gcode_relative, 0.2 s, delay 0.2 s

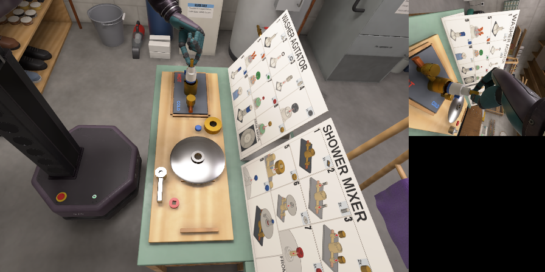R 535 30 163, 2 -77 -64, 100 0 2, 0, tips 16 38 124, 16 57 125, 6 45 63, -10 43 56, -22 42 51. Base. Camera 506 -571 668, 10 53 -84, 100 -4 9

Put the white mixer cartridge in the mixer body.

G91 G1 X-0.4 Y-0.3 Z-6.1
